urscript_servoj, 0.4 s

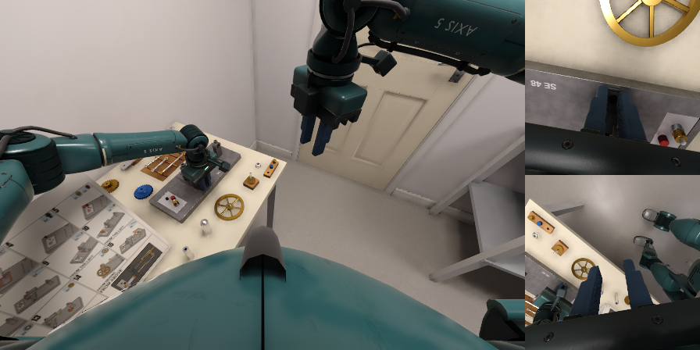R joints 101 33 -83 109 -76 99 -40, 395 -93 343, -1 1 -100, -88 -47 1, 28. L joints 75 31 -103 75 -102 68 -73, 525 197 40, 3 7 -100, -85 52 1, 14. Torso joints 490. Base. Head 0 50. Camera 106 0 593, 64 0 -77, 0 -100 0
servoj([1.7577, 0.5684, -1.4413, 1.9023, -1.3342, 1.7313, -0.6954]) # right
rq_move(191) # right
servoj([1.3072, 0.5350, -1.7983, 1.3008, -1.7813, 1.1918, -1.2694]) # left
rq_move(224) # left
set_torso([0.490])
set_base([0.000, 0.000, 0.0000])
set_head([0.0010, 0.8741])

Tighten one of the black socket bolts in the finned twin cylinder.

servoj([1.2673, 0.4909, -1.7172, 1.1901, -1.7526, 1.2763, -0.3998]) # left
set_base([0.000, 0.000, 0.0002])
